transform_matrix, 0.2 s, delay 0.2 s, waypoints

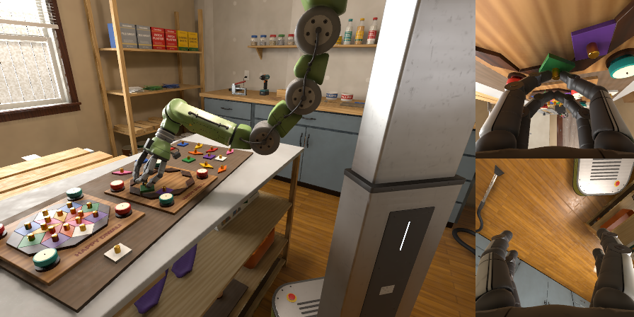R 315 -425 148, 0 0 -100, 0 100 0, 126, tips 18 -74 147, 18 74 147, -18 74 147, -18 -74 147. L 158 708 65, -33 49 -81, -83 -56 0, 9, tips 19 14 147, 18 -11 147, -18 -7 146, -18 5 146. Base. Camera -613 558 442, 91 -19 -37, -20 -98 2
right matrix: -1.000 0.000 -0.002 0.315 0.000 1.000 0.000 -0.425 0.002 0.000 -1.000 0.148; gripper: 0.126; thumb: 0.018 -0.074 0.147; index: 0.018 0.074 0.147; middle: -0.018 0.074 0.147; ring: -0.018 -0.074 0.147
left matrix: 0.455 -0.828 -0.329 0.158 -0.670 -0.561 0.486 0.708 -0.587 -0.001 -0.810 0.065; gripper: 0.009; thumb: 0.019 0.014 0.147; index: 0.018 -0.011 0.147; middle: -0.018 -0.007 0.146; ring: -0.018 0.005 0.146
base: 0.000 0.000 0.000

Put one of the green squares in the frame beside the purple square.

right matrix: -1.000 0.000 -0.001 0.315 0.000 1.000 0.001 -0.425 0.001 0.001 -1.000 0.147
left matrix: 0.466 -0.818 -0.338 0.159 -0.662 -0.576 0.480 0.710 -0.587 0.001 -0.810 0.064; gripper: 0.000; thumb: 0.019 0.009 0.145; index: 0.018 -0.005 0.145; middle: -0.018 -0.003 0.145; ring: -0.018 0.001 0.145
base: 0.001 0.000 -0.001
